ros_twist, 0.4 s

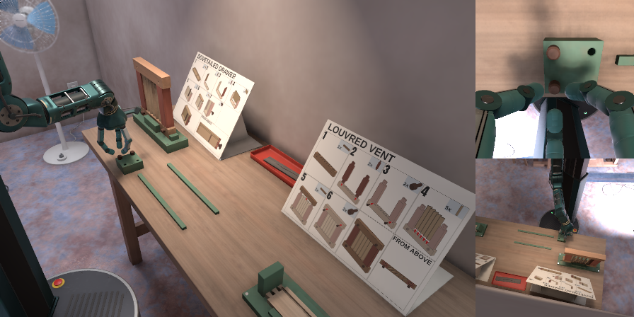R 253 258 74, 0 0 -100, 1 -100 0, 28, tips 0 -22 153, 19 11 153, -19 11 153. Base. Camera 573 -859 737, 7 83 -55, 100 -9 -1

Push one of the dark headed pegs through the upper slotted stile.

twist: {linear: {x: 0.002, y: 0.000, z: -0.024}, angular: {x: 0.00, y: 0.00, z: 0.00}}
gripper: {position: 0.028}
thumb: {thumb_x: 0.000, thumb_y: 0.000, thumb_z: 0.000}
index: {index_x: 0.000, index_y: 0.000, index_z: 0.000}
middle: {middle_x: 0.000, middle_y: 0.000, middle_z: 0.000}
cmd_vel: {linear: {x: 0.000, y: 0.000}, angular: {z: 0.000}}
